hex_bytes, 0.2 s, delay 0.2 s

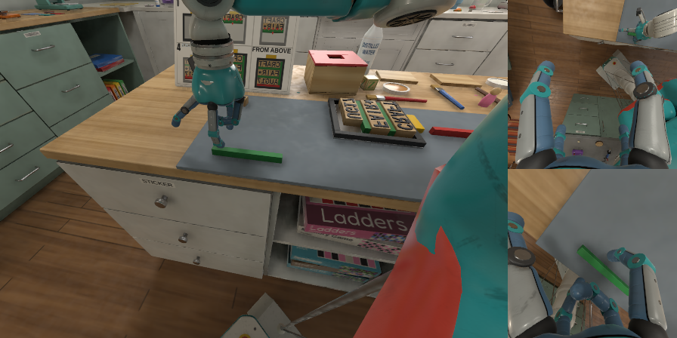R -58 212 309, 0 100 -1, 98 0 -18, 68, tips 0 -98 105, 36 0 123, 0 -17 79, -25 0 123. L -322 -266 182, 0 100 0, 74 0 67, 126, tips 0 73 123, 73 0 123, 0 -73 123, -73 0 123. Base. Head -42 45. Camera 274, 0 71 71, 100 0 0

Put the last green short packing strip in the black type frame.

7D67F686F8187FA7FC764800800800800800800800800800800800800800800800800800800000800800800800800800800800800800800800800800800800800
